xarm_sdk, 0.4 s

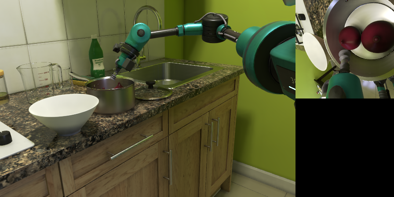R 523 -387 108, 58 21 -79, -54 -63 -56, 40. Camera 445 479 323, -5 -95 -32, -100 6 -3
arm.set_servo_cartesian([522.7, -387.5, 107.7, -144.8, -14.6, -50.6])
arm.set_gripper_position(850)

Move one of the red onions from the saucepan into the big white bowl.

arm.set_servo_cartesian([525.6, -386.5, 83.0, -144.7, -14.7, -50.6])
arm.set_gripper_position(0)
